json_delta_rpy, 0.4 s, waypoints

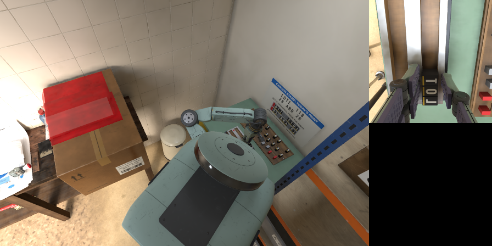R 541 18 123, 0 0 -100, 90 -43 0, 30. Base. Camera -184 -56 1209, 45 35 -82, 62 -79 0

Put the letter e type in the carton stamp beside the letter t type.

{"arm": {"position": {"x": 7.0, "y": -0.9, "z": 20.0}, "rotation": {"roll": -0.1, "pitch": -0.9, "yaw": 0.0}}, "base": {"forward": -0.6, "left": 0.2, "turn_left": 0.0}}
